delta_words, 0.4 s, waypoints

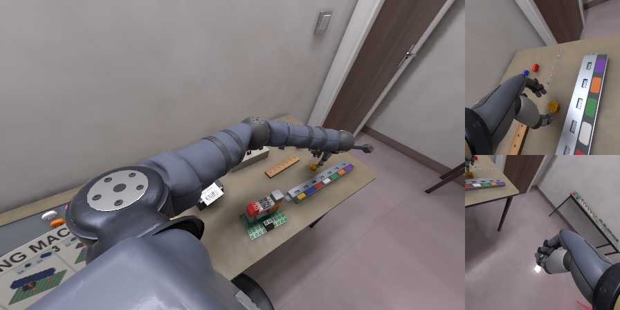R 501 334 -98, 0 100 0, 72 0 70, 0, tips 16 43 123, 24 52 125, 6 49 125, -10 42 60, -22 40 55. L 397 533 486, 0 100 -1, -23 -1 -97, 47, tips 15 -16 125, 23 -77 126, 6 -78 125, -10 -40 66, -21 -39 60. Base. Head 46 46. Camera 599, 0 72 70, 100 0 0

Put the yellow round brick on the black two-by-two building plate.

R right 0t500502500i499498499m500499500r500500499l500500500 L down 48 away 2 tipaway 0 close 1t500500500i500500500m500501500r500500500l500499499 B500500500 E500500
